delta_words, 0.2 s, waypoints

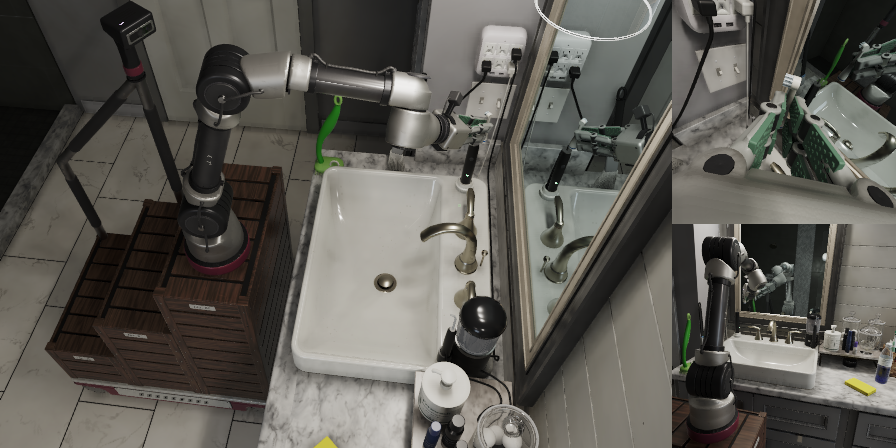R 320 971 1003, 76 47 46, 51 1 -86, 8. Camera 2226, -1 80 60, 100 1 0

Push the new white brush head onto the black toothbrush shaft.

R left 3 down 13 away 34 tipaway 0 close 8
